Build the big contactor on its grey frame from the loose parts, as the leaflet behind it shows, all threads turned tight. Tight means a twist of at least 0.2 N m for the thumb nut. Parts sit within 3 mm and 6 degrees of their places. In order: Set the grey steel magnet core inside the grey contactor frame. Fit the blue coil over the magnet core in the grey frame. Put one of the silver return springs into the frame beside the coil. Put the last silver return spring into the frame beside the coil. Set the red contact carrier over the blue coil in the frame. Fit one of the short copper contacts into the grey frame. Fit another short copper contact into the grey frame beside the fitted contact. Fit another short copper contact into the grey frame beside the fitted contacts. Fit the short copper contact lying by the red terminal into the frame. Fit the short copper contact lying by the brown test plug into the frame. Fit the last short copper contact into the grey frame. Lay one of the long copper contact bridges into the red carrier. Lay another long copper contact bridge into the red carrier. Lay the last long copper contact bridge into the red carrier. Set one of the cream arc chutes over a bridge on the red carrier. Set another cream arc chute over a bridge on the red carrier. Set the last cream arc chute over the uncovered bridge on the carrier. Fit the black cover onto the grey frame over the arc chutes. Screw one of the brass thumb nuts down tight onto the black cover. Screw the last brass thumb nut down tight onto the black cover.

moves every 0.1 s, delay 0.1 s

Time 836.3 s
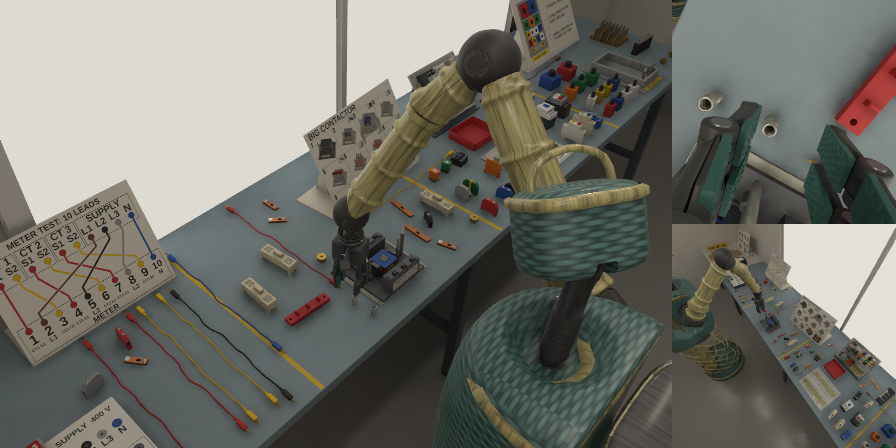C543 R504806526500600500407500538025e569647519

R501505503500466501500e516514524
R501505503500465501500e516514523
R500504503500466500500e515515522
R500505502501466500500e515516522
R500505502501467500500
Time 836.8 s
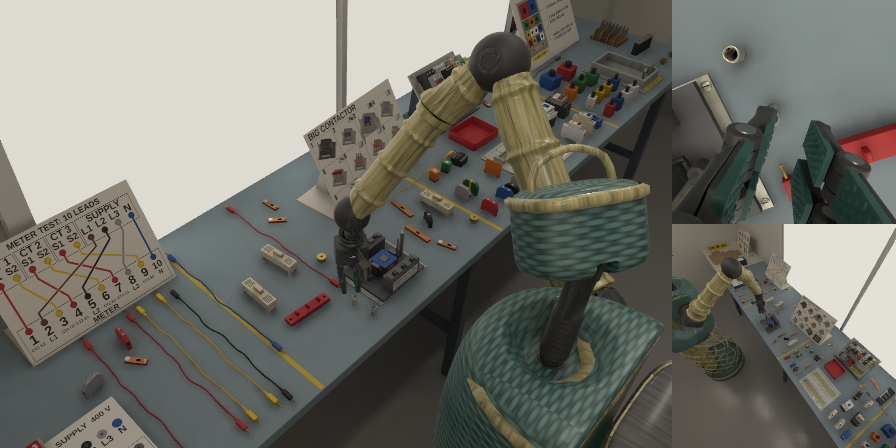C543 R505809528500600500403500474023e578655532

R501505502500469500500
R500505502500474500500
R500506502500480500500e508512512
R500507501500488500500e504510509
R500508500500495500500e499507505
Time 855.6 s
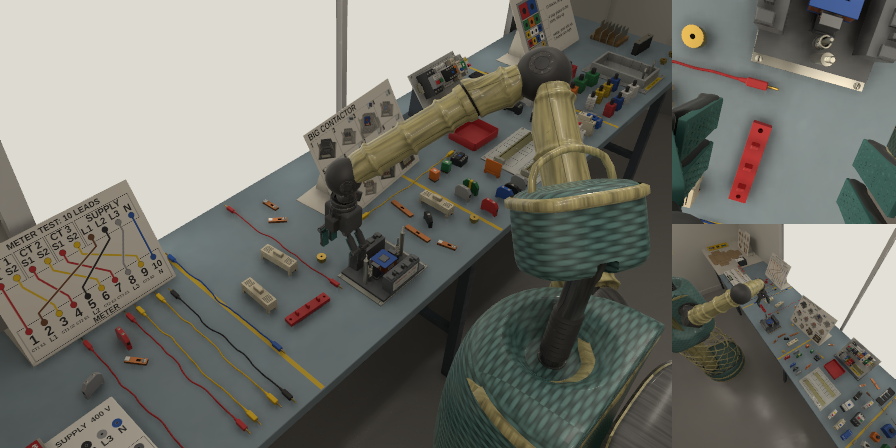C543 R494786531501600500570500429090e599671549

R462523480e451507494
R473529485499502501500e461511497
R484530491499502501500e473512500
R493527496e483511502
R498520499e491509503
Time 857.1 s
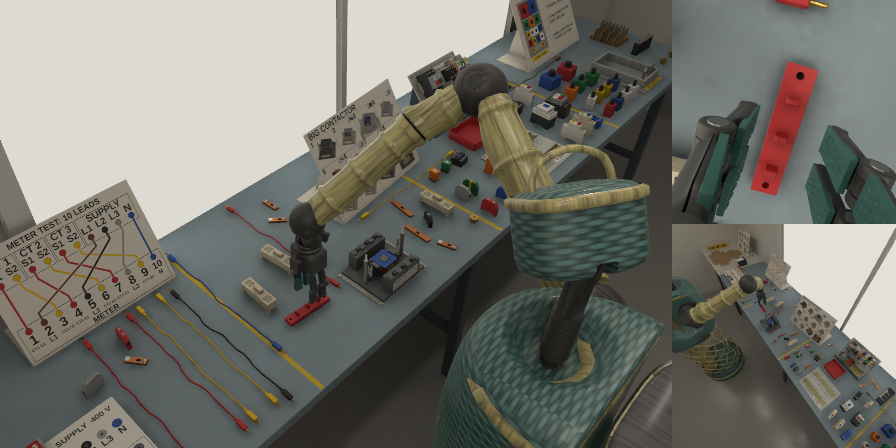C543 R478810520501600500568500427037e571680546

R497524497
R499522499
R500519499
R500515499
R501510500
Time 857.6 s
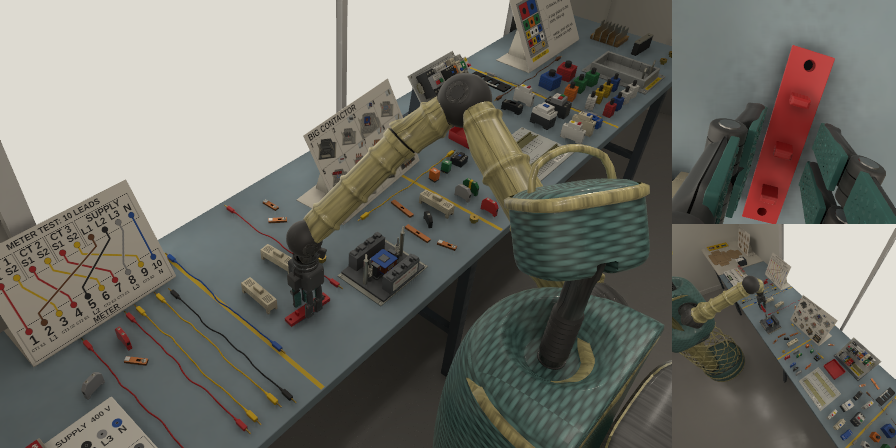C543 R477822520501600500568500427037e565685547

hold
R500501500
R499500500500500501485
hold
R500499499500500500500
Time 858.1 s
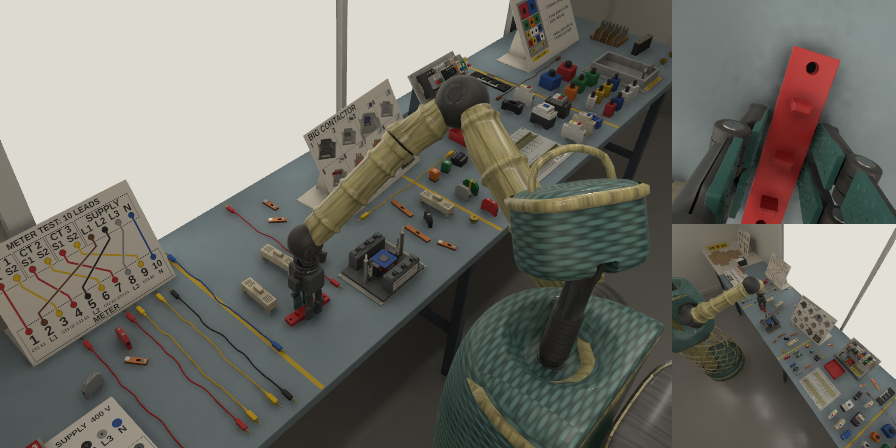C543 R477823520500600500568500426028e564686547

hold
hold
R500499500500500500493
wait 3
R500492499500500500504e505498501
R500482500e509493500
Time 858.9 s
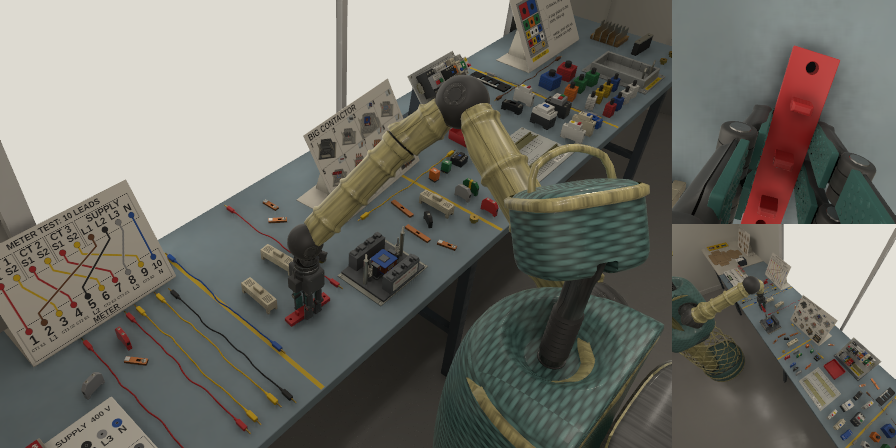C543 R477823520500600500568500427028e565686547

R500469500e514485498
R501458500e518480497
R504449502e525477497
R509445506e532476498
R520450514500499500500e541480501
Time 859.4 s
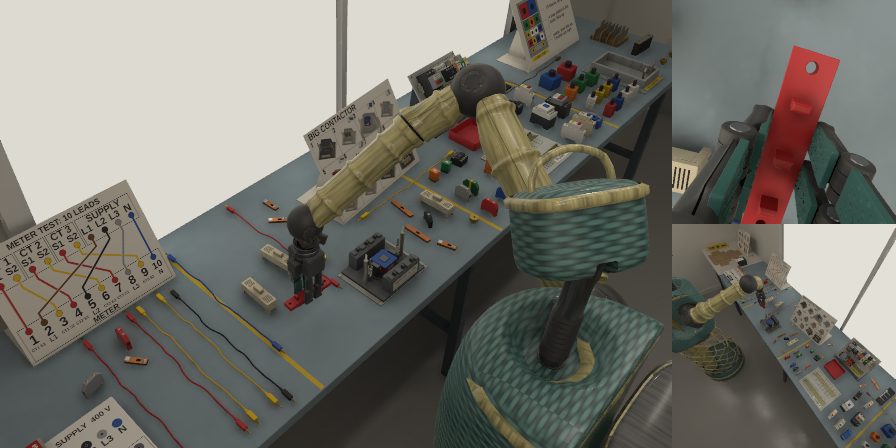C543 R478802521500600500568500426028e577675546

R530459521500498500500e549486505
R540472529500498499500e555494509
R547482533500497499500e558500510
R550491536500497499500e560505510
R551497536500497499500e559510509
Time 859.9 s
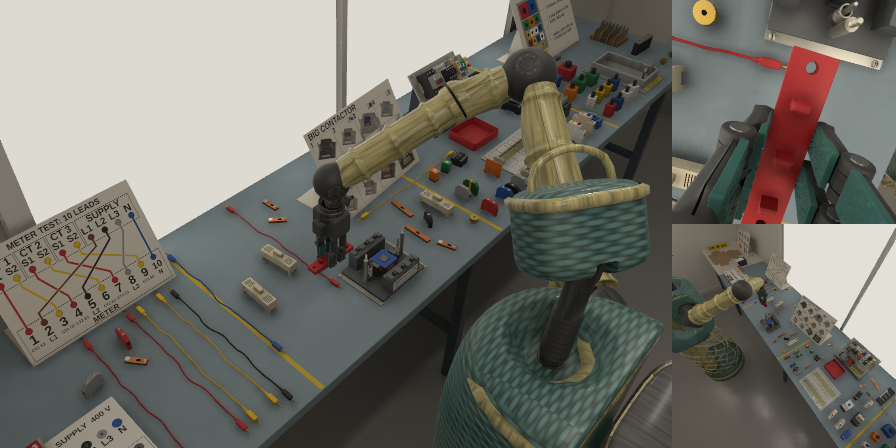C543 R498785535499600500571501429028e608672550

R549501534e555512507
R545502531500498499500e550512504
R539504527e543513503
R533506523e535513502
R525510518
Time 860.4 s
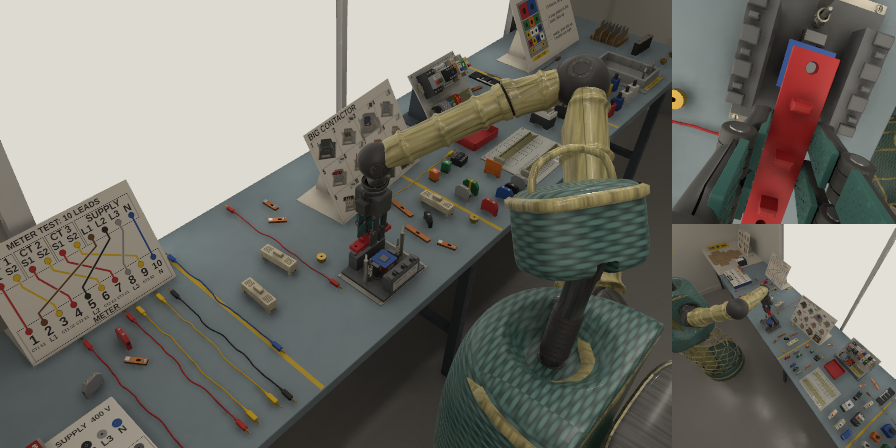C543 R522785552500600500573500432028e634679553

R518513513
R510512507
R504510502
hold
R500501499
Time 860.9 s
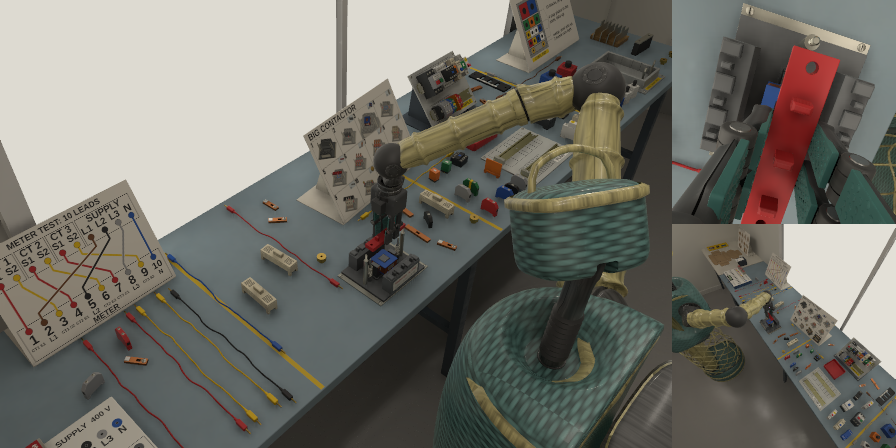C543 R529791557500600500573500432028e638682554

hold
hold
R500508500
R499516500
R499520500e495509506
R499519500
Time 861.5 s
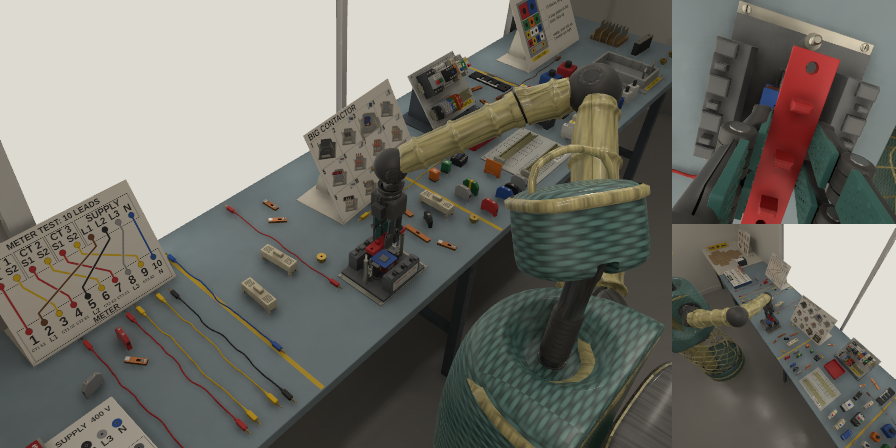C543 R528796557500600500573500432028e636684555

R500514499
R500510499
R500511499
R500514499
R500513500
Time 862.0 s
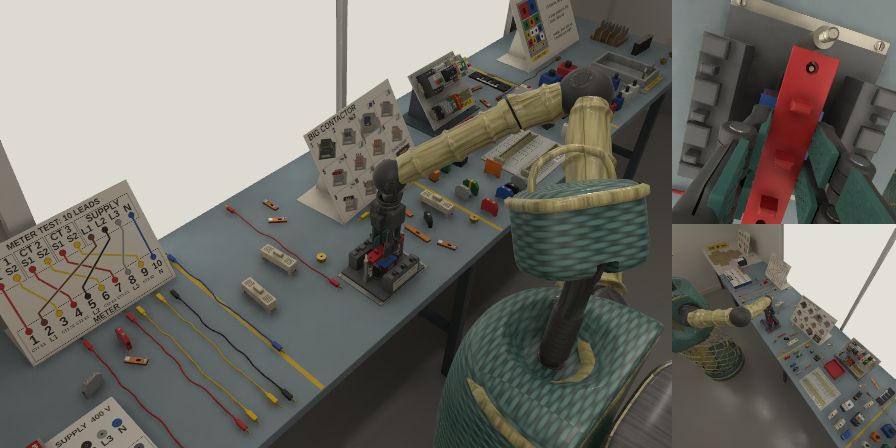C543 R529804557500600500573500432028e632686557

R500510500
hold
R500500499
hold
hold
R500500500500500500510
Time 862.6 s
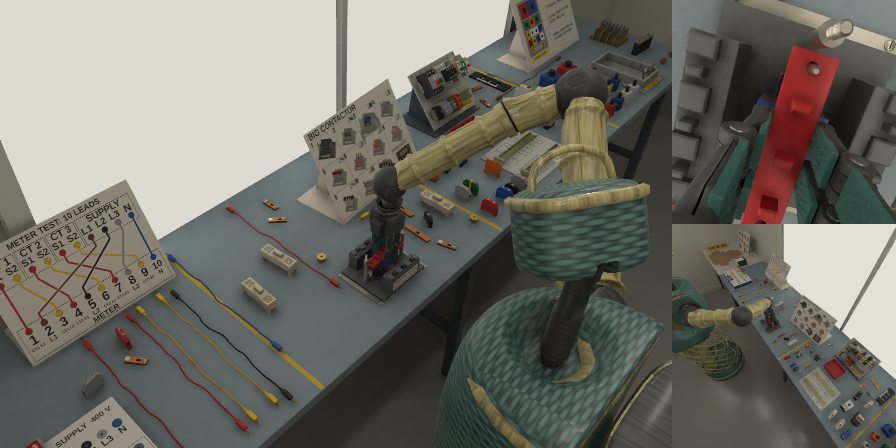C543 R529808557500600500573500432028e631687558

R500500500500500500507
hold
hold
hold
hold
R499491499
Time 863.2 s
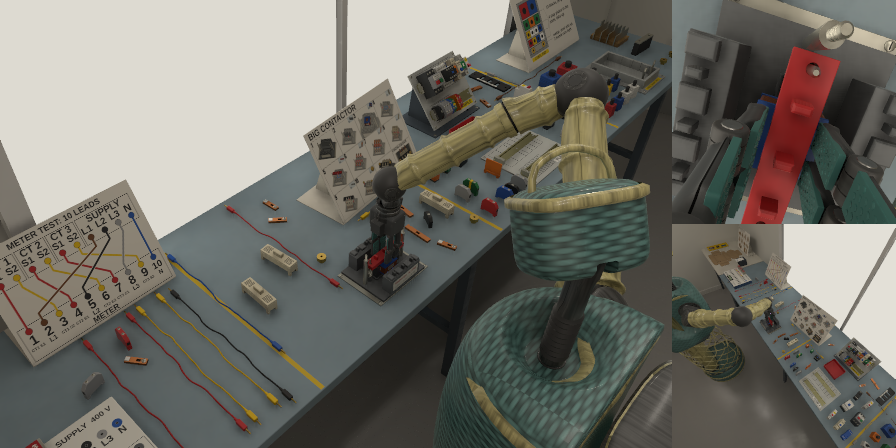C543 R529808557500600500573500432035e632687558

R499481499e509496497
R500471499e513493495
R501465500e514490493
R502465501e515490492
R506471504500500500540e517494493
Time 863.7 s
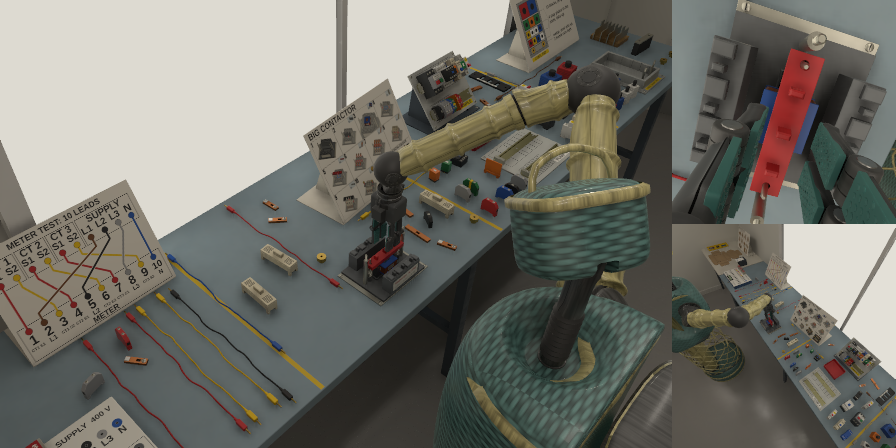C543 R529793558500600500573500432035e638683555

R518478511500499500540e527501494
R532484519500497500540e540510494
R545491527500495500540e551520493
R552496531500494499530e557528492
R555501533500493499500e557536491
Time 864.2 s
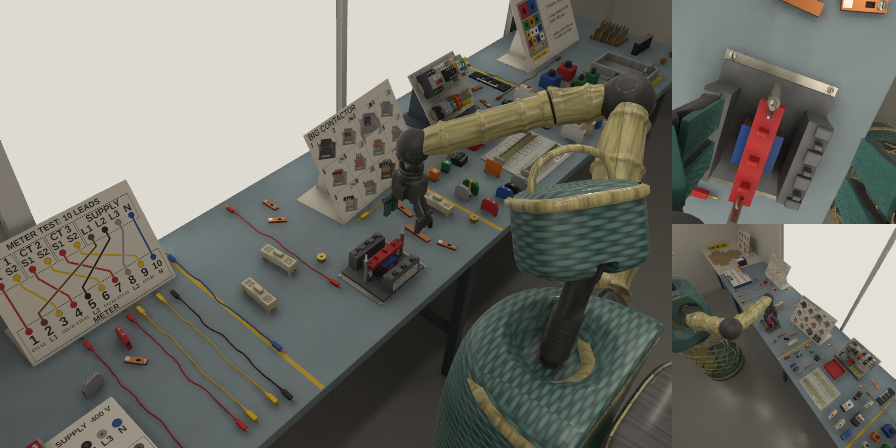C543 R548785569499600500577500437104e662691551

R555505533500492499500e553541490
R552510532501492499500e548543489
R548516529501493499500e542545489
R538522523500494499500e532546492
R529527517500495499500e522546495
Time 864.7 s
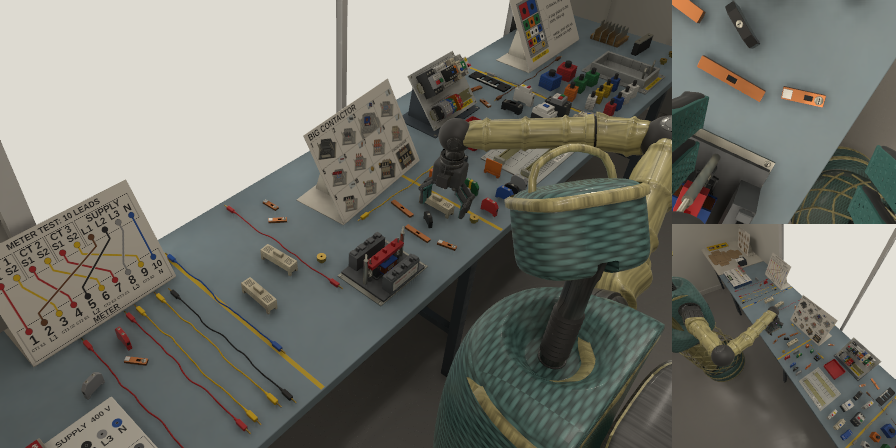C543 R574791586499600499585501448104e687716545

R519528511501496499500e512531497
R510526506e505517499
R503518502501499499500
R500513499
hold
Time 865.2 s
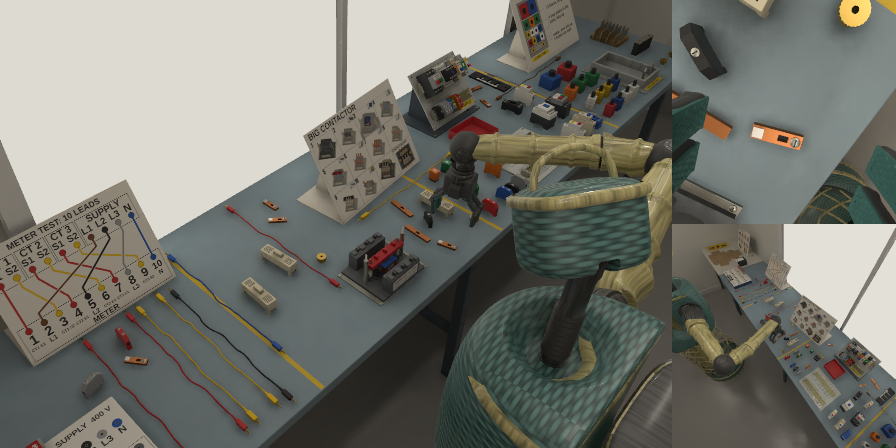C543 R580804589500600500587500452104e690725545

R499501498
hold
hold
R498504496500500500462
R496510492
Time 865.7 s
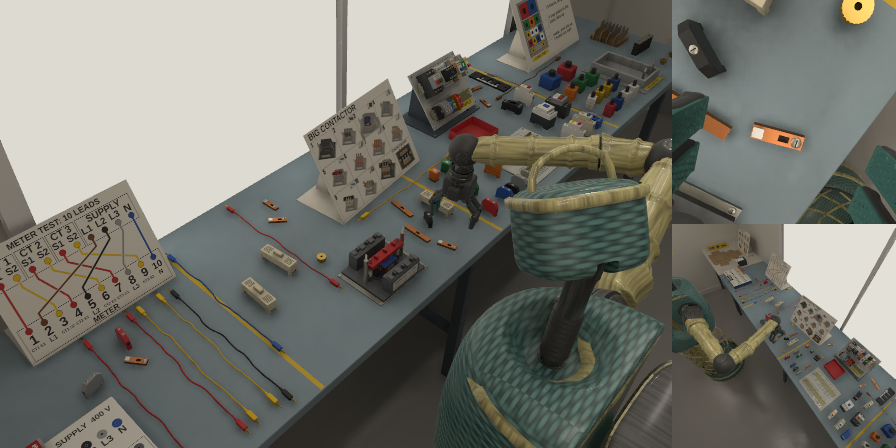C543 R579804588500600500587500451104e690725545

R494517488500499500500
R492522487
R494524490
R497525495
R499523498
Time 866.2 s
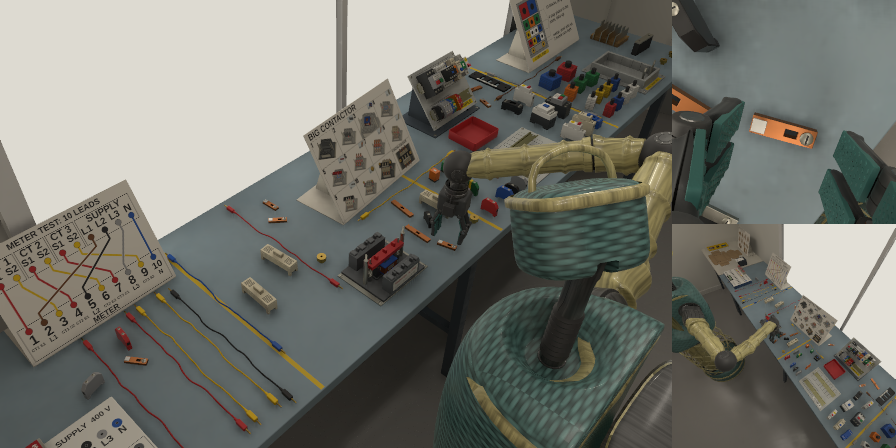C543 R576817584500600500588500452066e685722548

R500520499
R501516499e498503502
R500510499e497503502
R500504500e498500501
Re500501500
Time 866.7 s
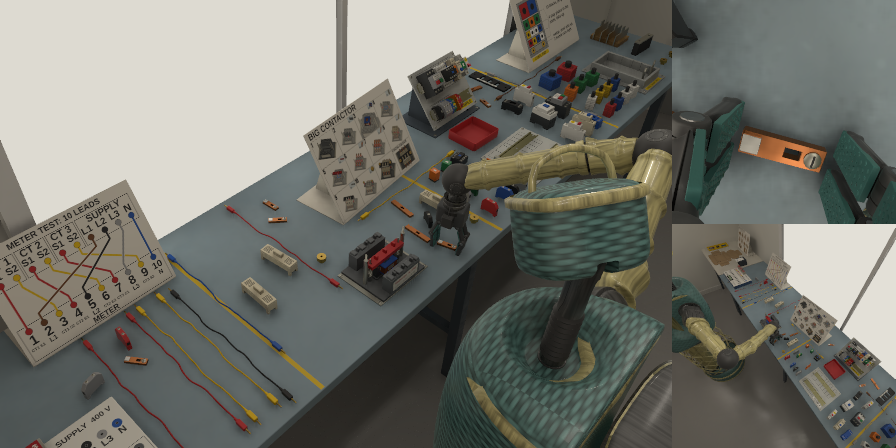C543 R577824583500600500588500452066e683721549

hold
R500500499500500500485
hold
hold
hold
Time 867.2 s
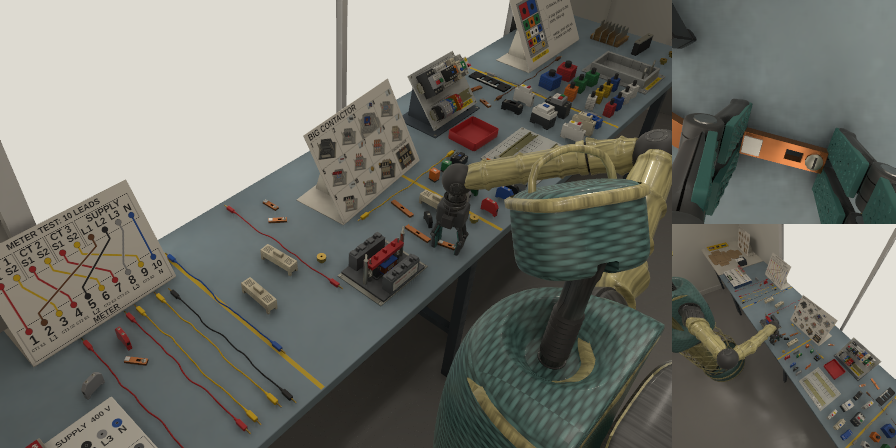C543 R577824583500600500588500452057e683721549

hold
R499500500500500500493
R499500500500500500504
hold
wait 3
R500492500
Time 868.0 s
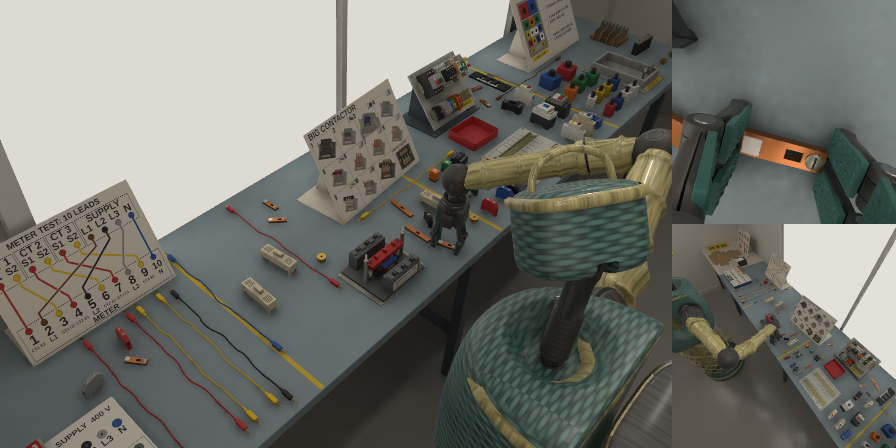C543 R576824583500600500588500452057e683721549

R500481500
R499467499
R498455498e512505493
R494446494500501500500e508498494
R488444488500502500500e501487497
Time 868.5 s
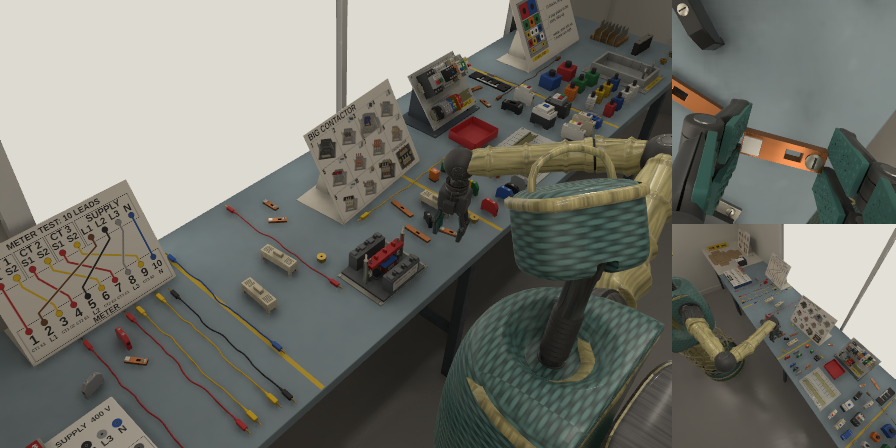C543 R576805583499600500587501452057e688723546

R477450478500506499500e488472503
R466460468499509499500
R458474460499511500500
R453485454500512500500
R451492452500510500500e453458510
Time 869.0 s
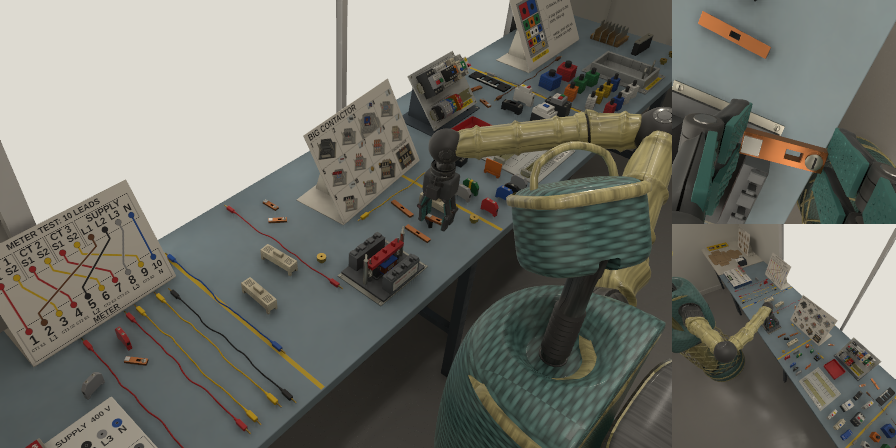C543 R558787565500600501578500438057e673700549

R451497453499508501500e450465510
R456503457499506501500e450471509
R462509463e451477508
R470518470
R478524478
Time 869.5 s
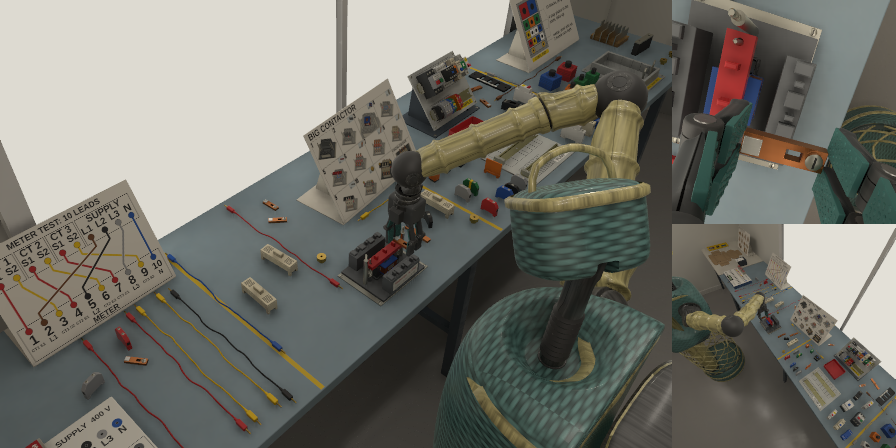C543 R536790544501600501572500431057e646685554

R488527487
R496527495
R500521499
R500514500e498508504
R500506499
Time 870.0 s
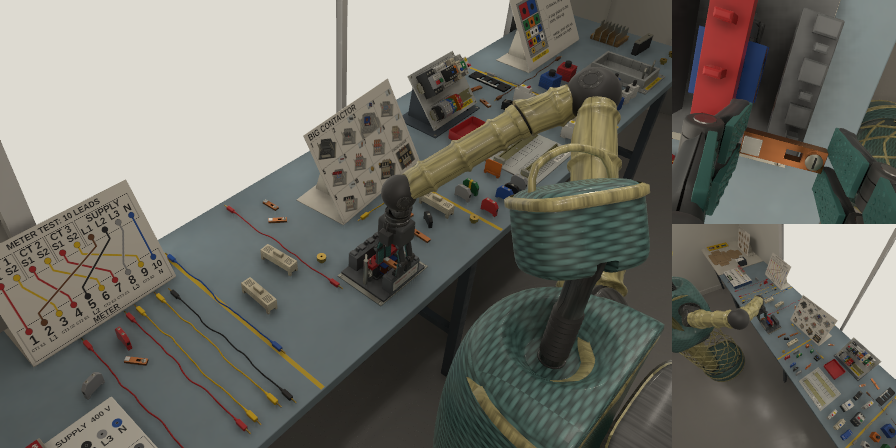C543 R533803541500600500572500431057e638687556

R500502499
hold
hold
R500505500
R500509500
R500510500
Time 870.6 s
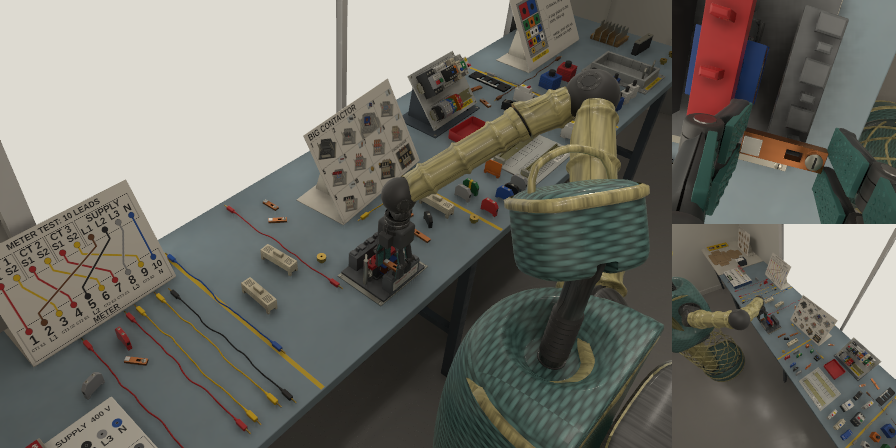C543 R533805540500600500572500431057e637688557

R500508500
R500508499
R500508500
hold
R500501500
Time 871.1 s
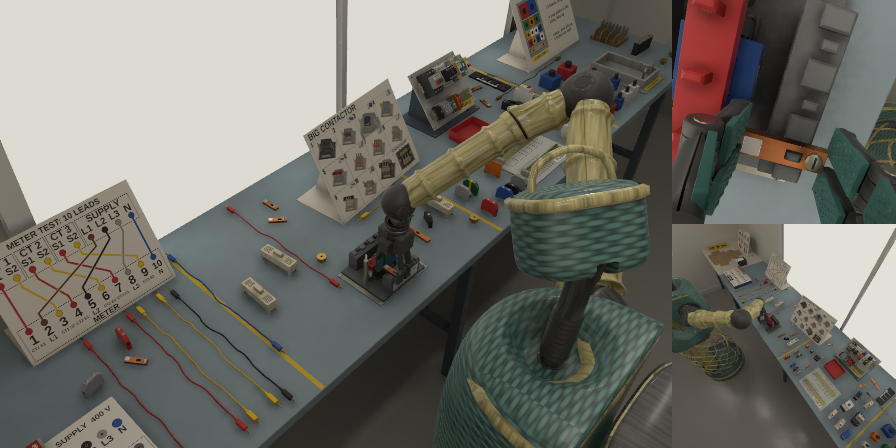C543 R533809540500600500573500431057e635689558

hold
hold
R500500500500501500510
R500500500500501500507
R500500499
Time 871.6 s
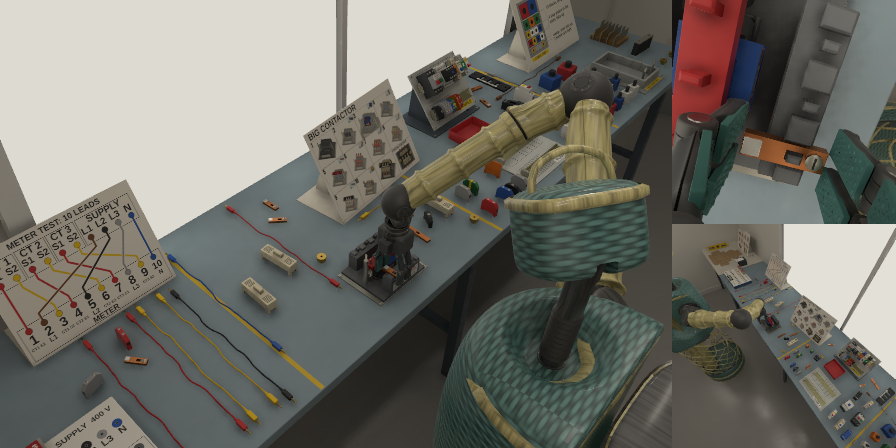C543 R533809541500600500572500430064e635689558

hold
R500496499
R500489500
R500478500e510495496
R499468499e514492494
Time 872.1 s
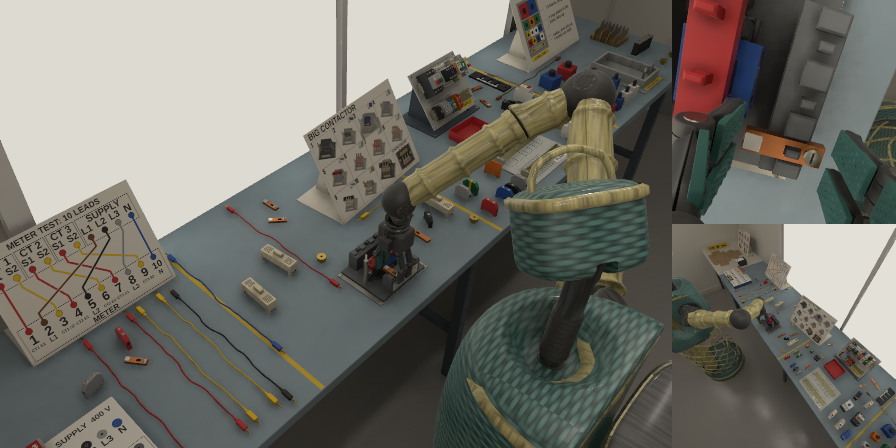C543 R533805541500600500572500430064e637688557

R499461499e515489492
R500459499e515488491
R500463500e513489492
R499469500e509491493
R499477500
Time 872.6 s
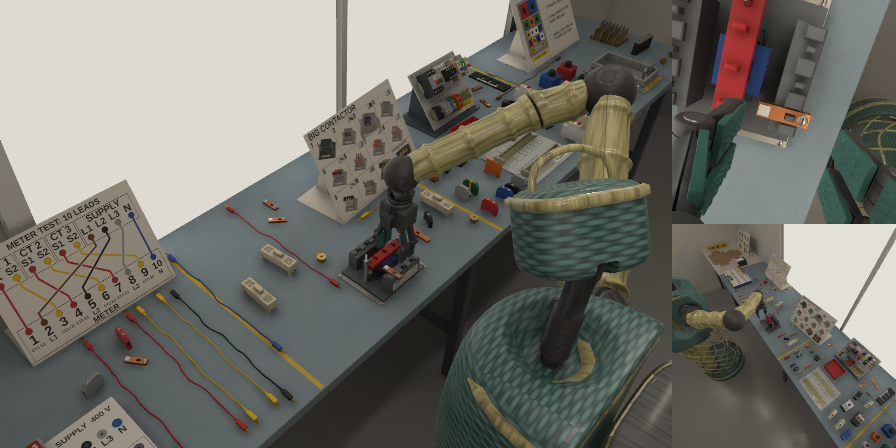C543 R533785540500600500572500430064e645682552

R500485500
R500491499
R499496500
R499499500
hold
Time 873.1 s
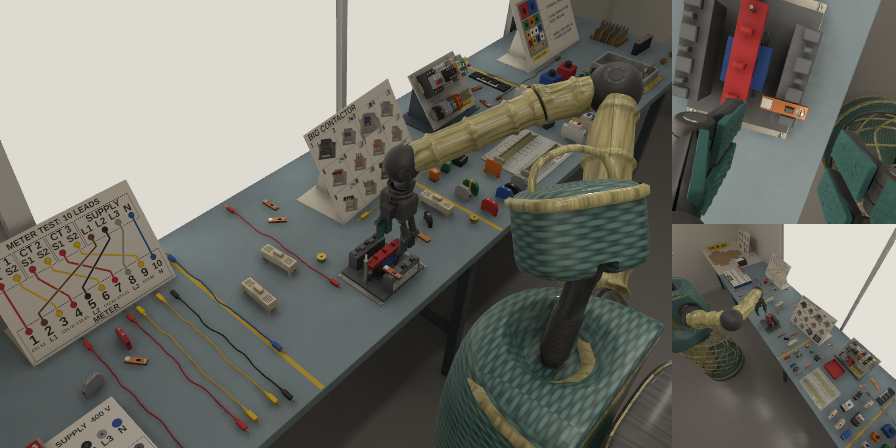C543 R533780541500600500572500430064e646680551

hold
B505500500
B517500501
B530500501
B535500501
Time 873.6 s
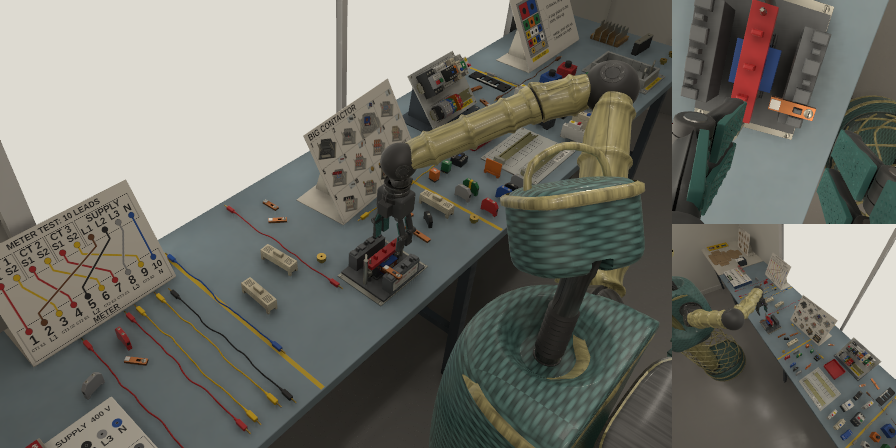C543 R528780545500600500572500431064e641680556

B531500501
B517500501
hold
hold
hold
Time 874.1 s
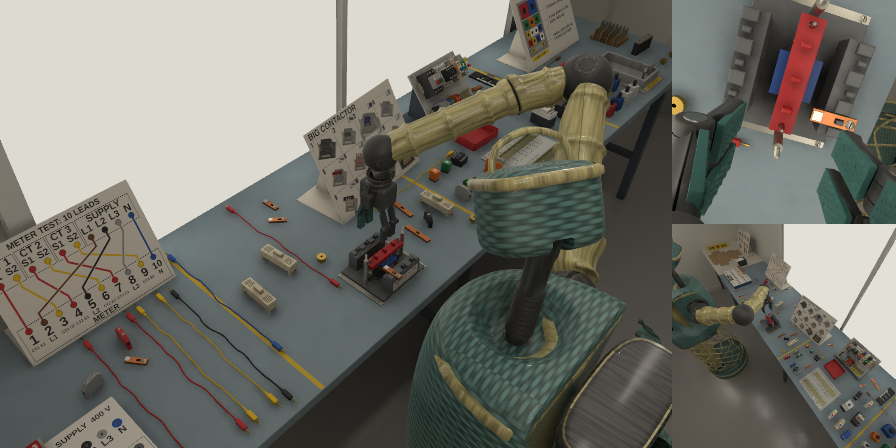C543 R522780550500600500572500431064e634680562

hold
hold
hold
hold
hold
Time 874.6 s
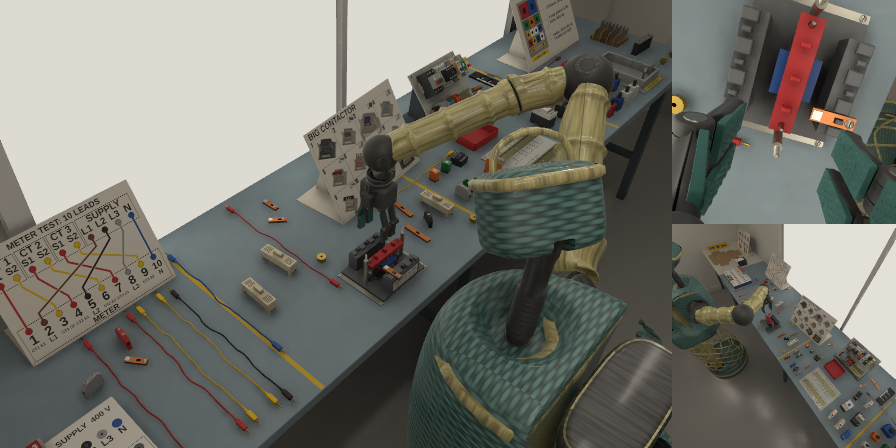C543 R521780551500600500572500431064e634680562

hold
R494500505500499500540
R487499511500498500500
R479500519500496500500
R472500526500494500500e474500506
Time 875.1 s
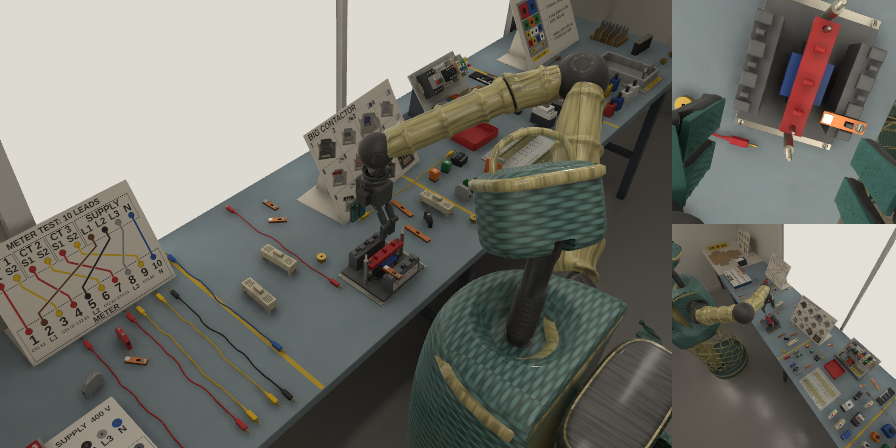C543 R516780555500600500574500433104e629679563

R464500534500493500500e466502508
R458500539501491500500e460504508
R455500542501488500500e458506508
R455500542501486501500e458508507
R456500542501485501500e457511507
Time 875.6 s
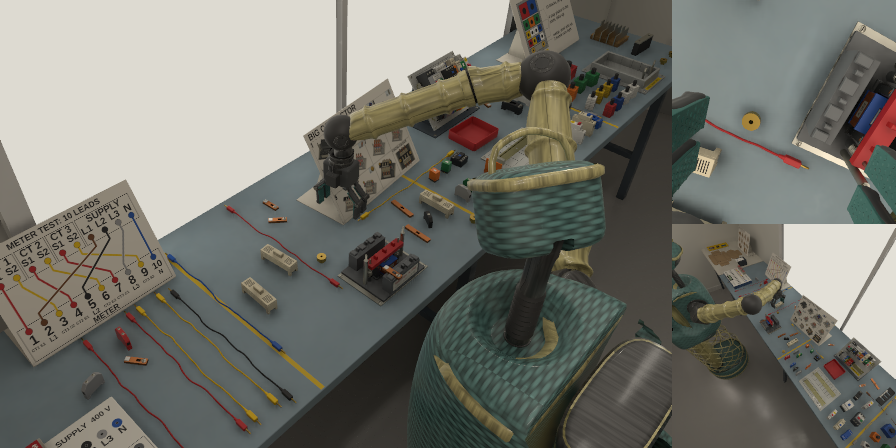C543 R494780576501600499586499449104e607682567

R456500542501485501500e456513506
R455500543501485501500e455514504
R455500543501484501500e454517503
R455499542501484500500e453520502
R456500541502485500500e452521500
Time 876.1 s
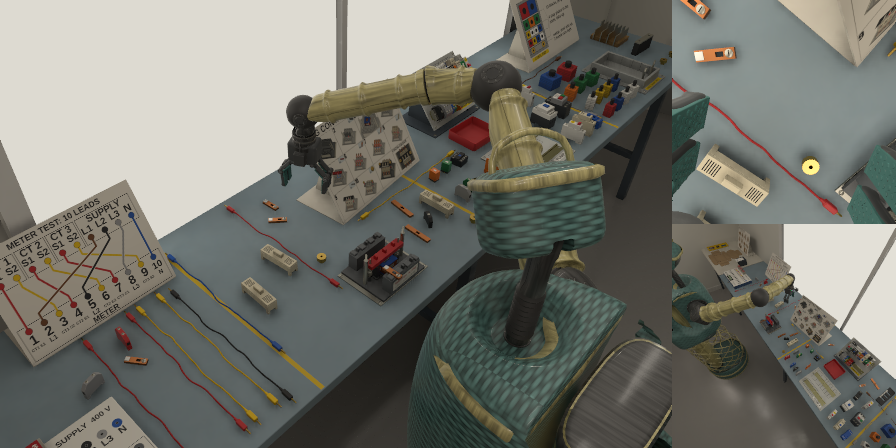C543 R469780599501600499597499477104e581691569

R459503538502486501500e453522498
R464507535501486501500e456525497
R472517528501487501500
R479527520501489501500
R488534512502492500500
